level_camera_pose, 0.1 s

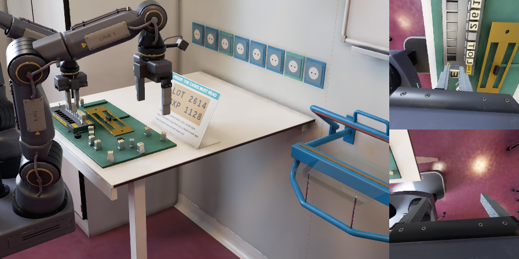R -101 481 1240, 0 100 0, 60 0 -80, 110. L -447 715 1805, 0 100 0, 84 0 54, 17. Base. Camera 818, 1 41 91, 100 -1 0
R475620560500600500560500420110 L388679701500600500584500554017 B500500500

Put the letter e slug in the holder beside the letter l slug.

L386679701500600500581500559010
